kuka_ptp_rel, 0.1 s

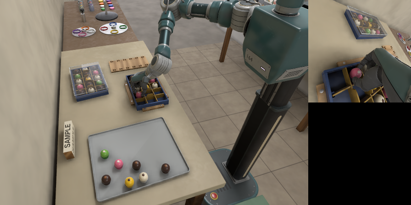R joints 83 56 -113 117 -144 84 -60, 492 -251 892, 2 -2 -100, 71 -71 3, 13, tips 15 28 124, 15 67 125, 7 45 64, -10 42 57, -21 41 52. Torso joints 753. Base. Camera 653 523 1559, -22 -70 -68, -96 29 0

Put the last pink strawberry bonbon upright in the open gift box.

PTP_REL {A1 -0.10, A2 -0.07, A3 -0.03, A4 -0.06, A5 -0.08, A6 -0.03, A7 0.09}
GRIP(0.0)
SET_thumb({thumb_x -0.6, thumb_y -1.2, thumb_z 0.4})
